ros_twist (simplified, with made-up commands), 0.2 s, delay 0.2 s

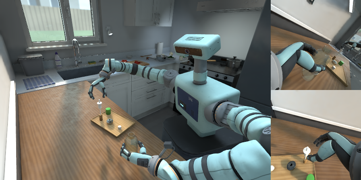R 582 -166 156, -5 50 -86, 100 8 -1, 43, tips 13 11 105, 18 67 105, 4 67 105. L 472 149 79, 0 -99 -17, -100 0 0, 48, tips 13 -9 105, 18 -69 105, 3 -70 105. Base. Camera 585 565 525, -26 -87 -42, -96 28 2

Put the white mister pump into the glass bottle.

right_twist: {linear: {x: -0.002, y: 0.036, z: -0.064}, angular: {x: 0.00, y: 0.00, z: 0.00}}
right_gripper: {position: 0.034}
right_thumb: {thumb_x: 0.000, thumb_y: 0.011, thumb_z: -0.002}
right_index: {index_x: 0.000, index_y: -0.005, index_z: -0.002}
right_middle: {middle_x: 0.000, middle_y: 0.000, middle_z: 0.000}
left_twist: {linear: {x: 0.000, y: 0.000, z: 0.000}, angular: {x: 0.00, y: 0.00, z: 0.00}}
left_gripper: {position: 0.033}
left_thumb: {thumb_x: -0.006, thumb_y: 0.000, thumb_z: 0.000}
left_index: {index_x: 0.000, index_y: 0.000, index_z: 0.000}
left_middle: {middle_x: 0.000, middle_y: 0.000, middle_z: 0.000}
cmd_vel: {linear: {x: 0.000, y: 0.000}, angular: {z: 0.00}}
